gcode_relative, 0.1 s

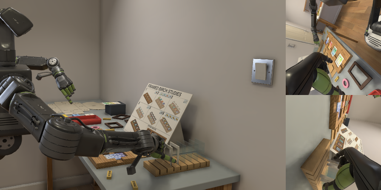R 558 -307 52, 87 4 -50, -4 100 1, 53, tips 15 1 125, 15 93 126, 6 44 74, -10 40 66, -21 39 60. L 318 333 172, 44 -2 -90, 8 100 1, 64, tips 15 7 124, 15 -100 125, 6 -44 75, -10 -40 66, -22 -39 59. Base. Camera 19 -1223 461, 42 89 -16, 91 -42 3

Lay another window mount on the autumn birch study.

T1 G91 G1 X0.0 Y0.0 Z0.0 A0.0 B0.0 C0.0 S49.7
T1 M100 (thumb) 0.0 3.3 0.0
T1 M100 (index) 0.0 -4.2 0.0
T2 G91 G1 X0.0 Y0.0 Z0.0 A0.0 B0.0 C0.0 S63.4
